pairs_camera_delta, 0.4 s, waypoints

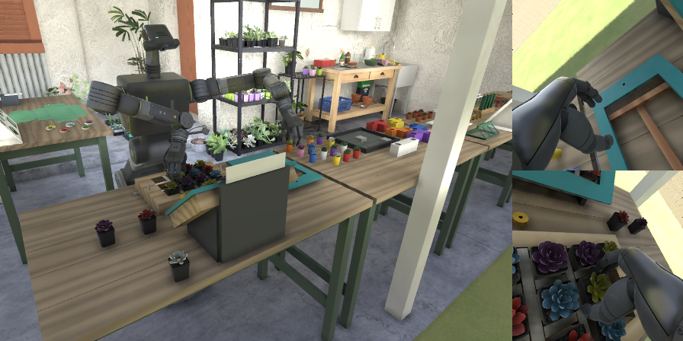R -299 27 1284, -3 91 41, -13 41 -90, 53, tips 15 13 124, 24 81 126, 6 80 126, -10 42 56, -22 41 51. L 145 -126 1414, -3 91 41, -61 -34 72, 57, tips 15 -11 124, 23 -83 125, 6 -82 125, -10 -40 66, -21 -39 60. Base. Camera 627, 3 -91 -41

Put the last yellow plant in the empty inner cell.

R: position x=+1 y=-35 z=-18 rotation rx=+0.0 ry=+0.6 rz=+0.4 grip=+5 thumb thumb_x=+0 thumb_y=-2 thumb_z=+0 index index_x=+0 index_y=+3 index_z=+0 middle middle_x=+0 middle_y=+3 middle_z=+0 ring ring_x=+0 ring_y=+0 ring_z=+0 little little_x=+1 little_y=-1 little_z=+1 | L: position x=+0 y=+0 z=+0 rotation rx=+0.0 ry=-0.4 rz=-0.2 grip=+1 thumb thumb_x=+0 thumb_y=+0 thumb_z=+0 index index_x=+1 index_y=+1 index_z=+0 middle middle_x=+0 middle_y=+0 middle_z=+0 ring ring_x=+0 ring_y=+0 ring_z=-1 little little_x=+0 little_y=+0 little_z=+0 | base forward=+1 left=-1 turn_left=+0.0
